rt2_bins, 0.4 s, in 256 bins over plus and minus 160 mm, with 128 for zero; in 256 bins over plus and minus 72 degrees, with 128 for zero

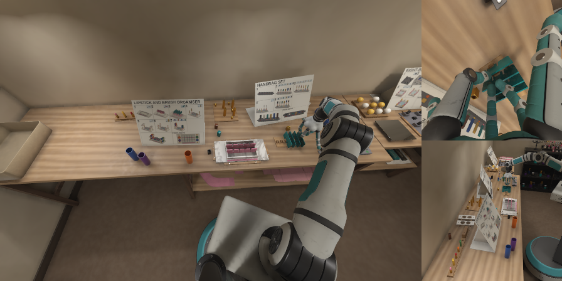R 764 -136 881, 0 0 -100, -43 90 0, 14, tips 0 -15 146, 111 -36 131, 9 12 147, -9 12 147, -112 -36 129. Base. Camera 10 212 1676, 52 20 -83, 36 -93 0

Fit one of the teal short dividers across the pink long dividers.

0 128 128 103 128 128 128 232 128 128 128 128 128 128 128 128 128 128 128 128 128 128 128 128 128 128
